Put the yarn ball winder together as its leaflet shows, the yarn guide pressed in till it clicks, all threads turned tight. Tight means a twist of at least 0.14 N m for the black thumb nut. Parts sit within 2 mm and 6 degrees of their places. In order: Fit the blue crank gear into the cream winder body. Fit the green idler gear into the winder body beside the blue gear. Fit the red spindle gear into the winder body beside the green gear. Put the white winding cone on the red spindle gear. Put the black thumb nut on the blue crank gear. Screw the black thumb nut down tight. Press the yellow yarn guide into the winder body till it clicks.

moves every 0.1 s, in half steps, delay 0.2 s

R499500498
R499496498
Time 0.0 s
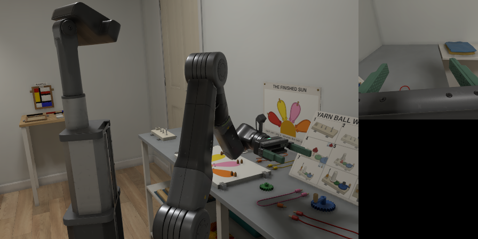C512 R580577470549507413413495451110e514508470

R499486498e500486500
R499472496e500472500
R499460496e500460500
R499450498e499456496
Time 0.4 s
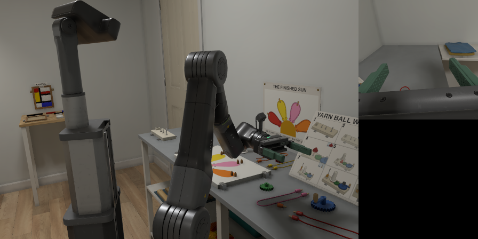C512 R580575470549507413413495451110e514507470

R499448498e498454494
R499452498e499456496
R499456498e499458498
R499460498e501460502
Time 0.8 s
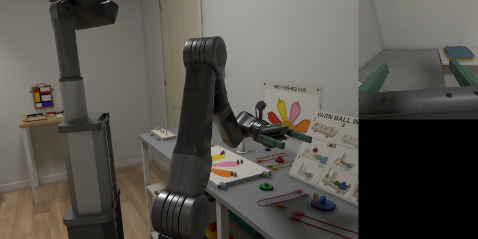C512 R580565470549507413413495451110e513498470

R499458496e500458500
R501456496e500458500
R501458497e500458500
R499462498e501460502
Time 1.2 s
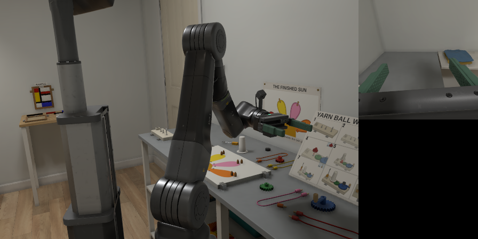C512 R580555470549507413413495451110e513489469

R499460498e501460502
R499458498e500458500
R499458498e500458500
R499462496e501460502
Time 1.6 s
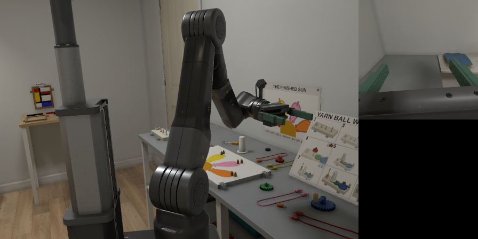C512 R580546470549507413413495451110e513480469

R499472496e504464507
R499486498e504478507
hold
hold
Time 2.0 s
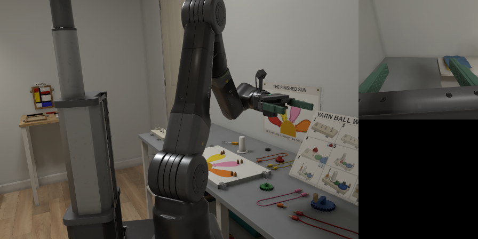C512 R580540470549507413413495451110e513471470

hold
hold
R502502495511500490500
R504506492523500480500
R507510489532500470500
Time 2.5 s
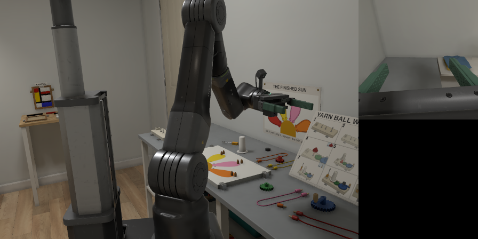C512 R580540470549507413413495451110e514470471

R509512490540502463500
R511516490548504456500
R511516490553506452500
R513516487556510453500
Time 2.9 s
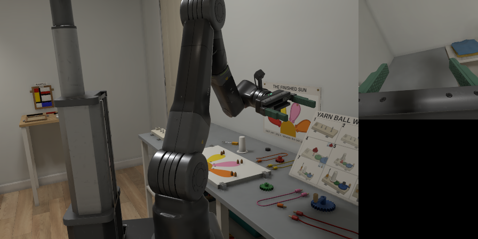C512 R582542469551516415415524453110e513469467

R513518487556512455500
R511518490556514455500
R511518490556516455500
R511518490557518457500
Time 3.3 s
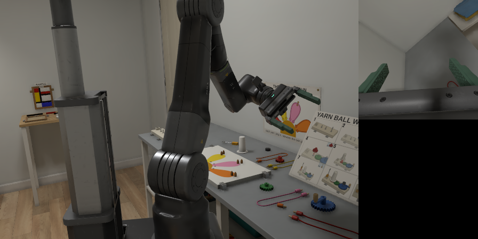C512 R585546467553531421429566478110e510466461

R512518492555520458500
R512518492556522460500
R512518492558524461500
R510518492559526463500
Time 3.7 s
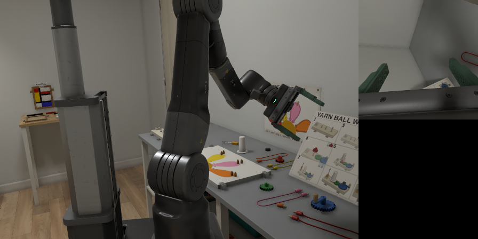C512 R587550465556545430454587519110e508464456

R510518492558528465500
R510518492558530467500
R511518494559532469500
R511518494558532472500
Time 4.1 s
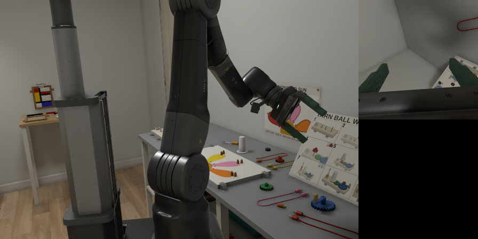C512 R590554464558557441486578562110e506463450

R511520494558534472500
R509520495559536473500
R509518497558538478500
R508518497559538480500
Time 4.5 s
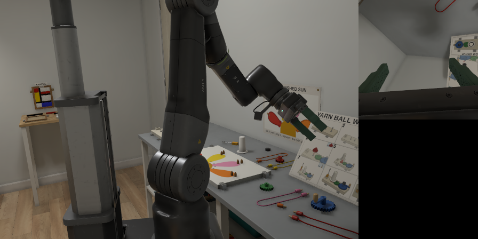C512 R592559463558567454519543588110e504461445

R508518497559538480500
R507518496558540484500
R508520497559542486500
R508522499559542488500
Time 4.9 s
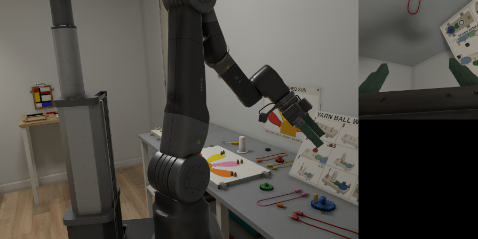C512 R594563462559575469548498587110e502461441

R508520499558542491500
R506518500557544493500
R504520501558544495500
R504520501559544499500
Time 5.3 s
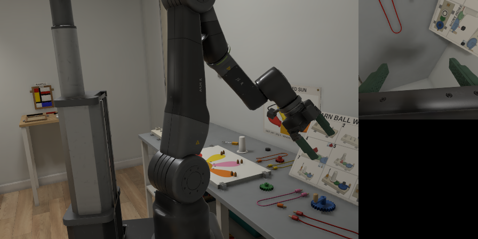C512 R596567462558580485570460559110e502460439

R505520502558546501500
R503520503558546503500
R502520506557544506500
R502520506556544508500
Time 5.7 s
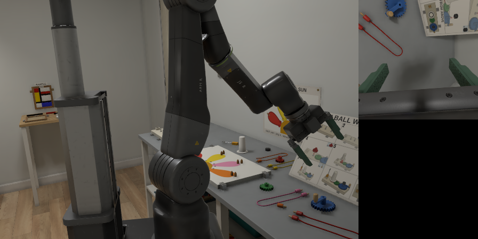C512 R597572463557582501582444510110e503461438

R502520506556544508500
R500518506552540510500
R498516505547536513500
R498516507543534515500
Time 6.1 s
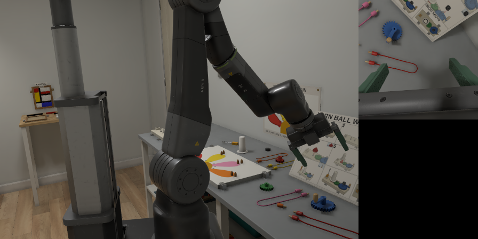C512 R598576464555582517580455460110e506461438

R497516510544534517500
R497514510541532515500
R497510510534526514500
R494524513523516511500
